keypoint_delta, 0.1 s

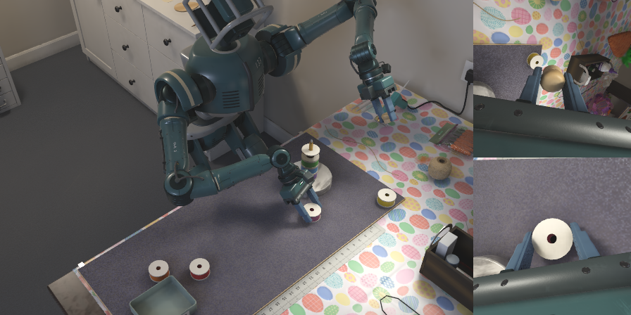R 194 1274 1144, 50 80 -33, -55 0 -83, 55. L 426 1065 1332, 37 79 -48, 49 -61 -63, 32. Base. Camera 1306, -2 67 74, 100 3 0

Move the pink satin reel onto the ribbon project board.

R500493500511500517488500483 L500500500495507507505493493 B500500500
